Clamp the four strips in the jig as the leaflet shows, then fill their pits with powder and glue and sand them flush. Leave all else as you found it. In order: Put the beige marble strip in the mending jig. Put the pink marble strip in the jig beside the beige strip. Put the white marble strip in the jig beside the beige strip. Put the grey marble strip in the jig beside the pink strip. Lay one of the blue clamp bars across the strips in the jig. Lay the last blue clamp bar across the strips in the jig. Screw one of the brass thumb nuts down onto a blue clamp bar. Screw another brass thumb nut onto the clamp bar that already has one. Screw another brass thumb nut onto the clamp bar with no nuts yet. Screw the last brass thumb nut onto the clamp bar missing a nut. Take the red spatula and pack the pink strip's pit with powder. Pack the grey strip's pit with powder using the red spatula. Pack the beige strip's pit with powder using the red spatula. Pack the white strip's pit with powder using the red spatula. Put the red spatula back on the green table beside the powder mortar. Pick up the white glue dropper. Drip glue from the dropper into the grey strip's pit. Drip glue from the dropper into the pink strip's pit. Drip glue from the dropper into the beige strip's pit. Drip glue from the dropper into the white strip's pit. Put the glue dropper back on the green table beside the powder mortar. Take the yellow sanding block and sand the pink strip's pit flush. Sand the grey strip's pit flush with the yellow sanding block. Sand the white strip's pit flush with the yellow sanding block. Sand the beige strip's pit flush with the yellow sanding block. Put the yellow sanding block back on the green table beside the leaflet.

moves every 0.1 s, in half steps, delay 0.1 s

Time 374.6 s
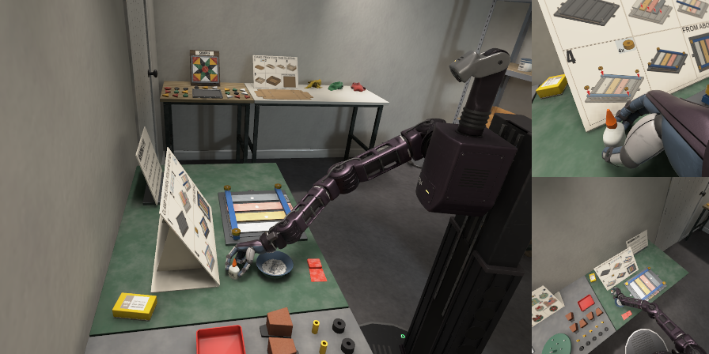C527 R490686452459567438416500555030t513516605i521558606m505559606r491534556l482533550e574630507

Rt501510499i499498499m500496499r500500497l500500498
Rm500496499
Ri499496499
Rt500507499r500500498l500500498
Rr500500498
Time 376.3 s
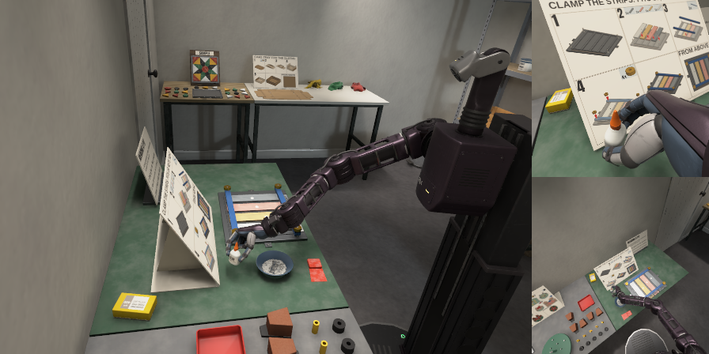C527 R490671452459567438416500555028t513517605i520557605m505558605r491535550l482534545e571626515

hold
hold
hold
B501496505
B502486518
B505471536
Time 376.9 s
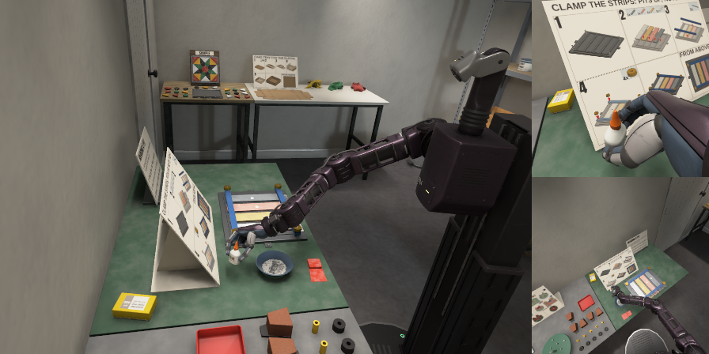C527 R490671450461567437415500553028t513517605i520557605m505558605r491535550l482534545e570626516

B507459552
B509452561
B509451562
B508456555
B506467542
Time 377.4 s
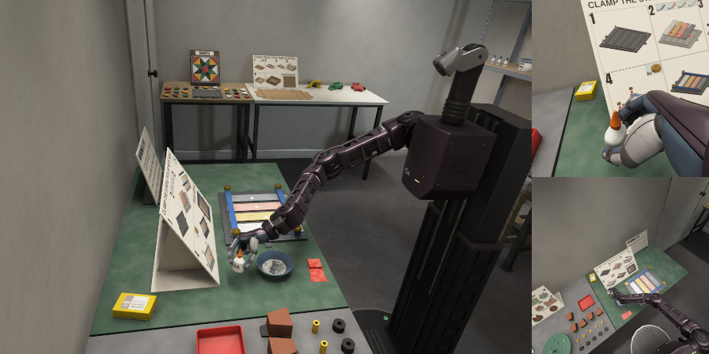C527 R494671442473567431407500537028t513517605i520557605m505558605r491535550l482534545e562626520

B503482524
hold
hold
hold
hold
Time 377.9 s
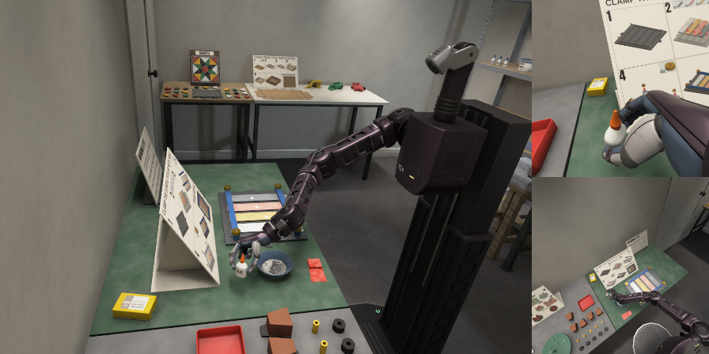C527 R496671438477567429405500531028t513517605i520557605m505558605r491535550l482534545e557626521

hold
hold
hold
R502498500
R501498514504496498500
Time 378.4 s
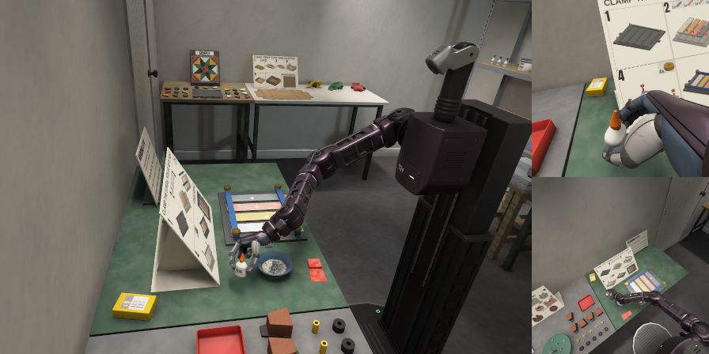C527 R495671439477567429405500531028t513517605i520557605m505558605r491535550l482534545e557626521

R501496530510490497500
R499492552519484496500
R497490568522480496500
R498490578527476495500e475452572
R498490582529474495500e477444568
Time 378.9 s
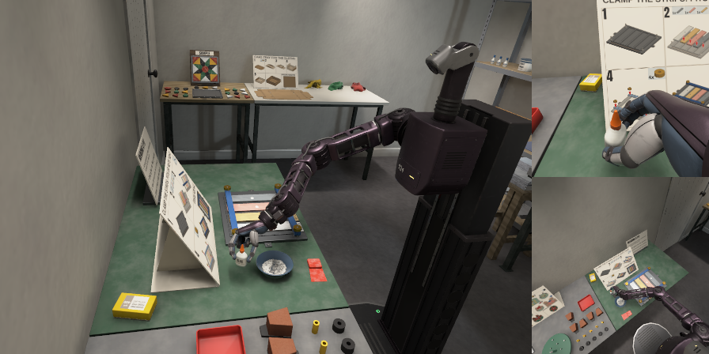C527 R495670451487576437402499520028t513517605i520557605m505558605r491535550l482534545e554622531

R495490584528474497500e481444564
R497492586528474497500
R497492588530474497500
R497492586530474499500
R497494588530476501500
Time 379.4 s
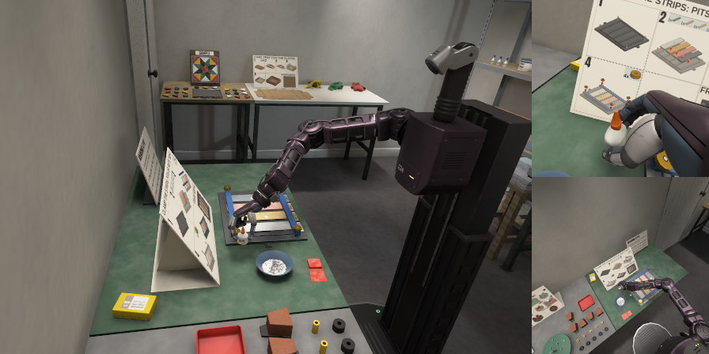C527 R494669476502591459400500495028t513517605i520557605m505558605r491535550l482534545e549607550

R499496588530476503500e503456549
R499496588528474505500e505458547
R499498588528474505500e509462547
R499498588530476505500e511470545
R499498588529476507500e512472541
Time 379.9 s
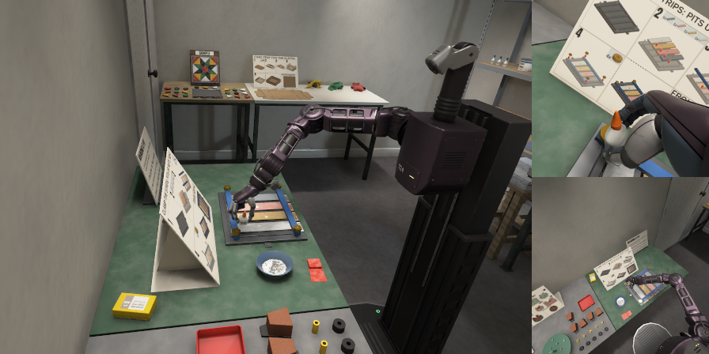C527 R493669500504599484404499473028t513517605i520557605m505558605r491535550l482534545e551597562

R501500589527474509500e516474544
R501502589527474511500
R501504589527476511500t501507499i500498500m500496499
R501502587527476513500
R501502589525476513500
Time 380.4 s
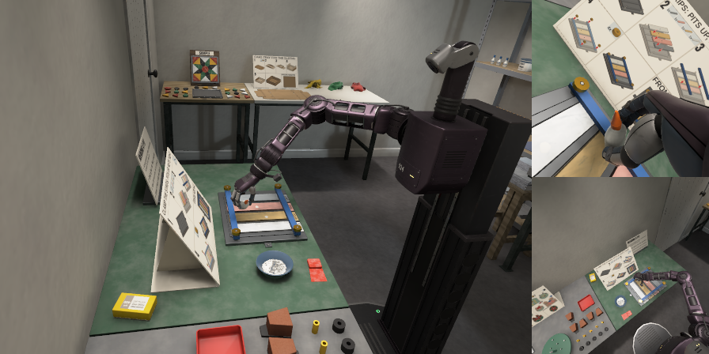C527 R492669522497600505411500454029t513517605i521557606m505558605r491535550l482534545e555593572

R501504587525476515500e529504549
R503506587524476517500
R503506585522476516500
R503506585522476518500
R502508583522476518500
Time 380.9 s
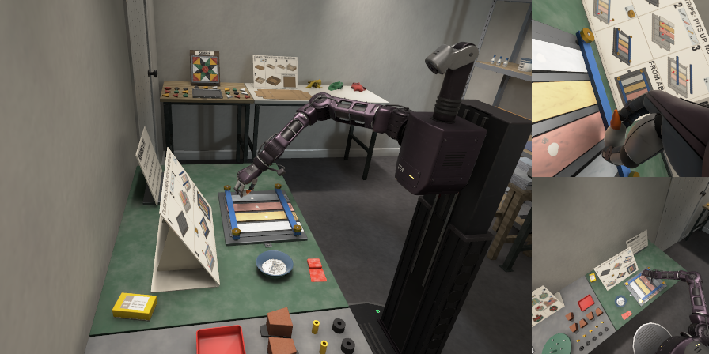C527 R492671547477594525425499434028t513517605i521557606m505558605r491535550l482534545e564593586

R504510581522476520500
R502512577520476520500
R502526555520482522500
R503538530520490522500
R503538512516496520500
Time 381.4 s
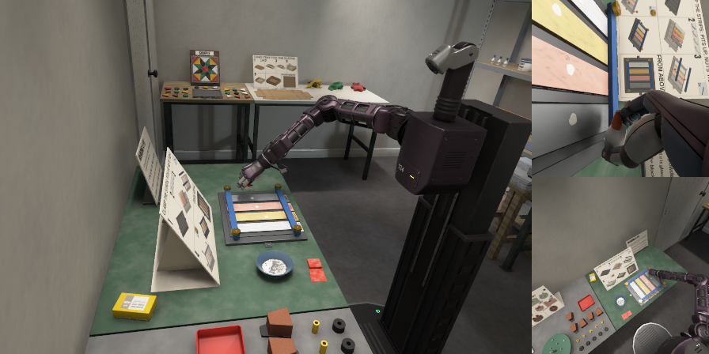C527 R491675563458584535437500422028t513517605i521557606m505558605r491535550l482534545e570597593

R502526504511500515500
R502514500505500509500
R502504498
hold
hold
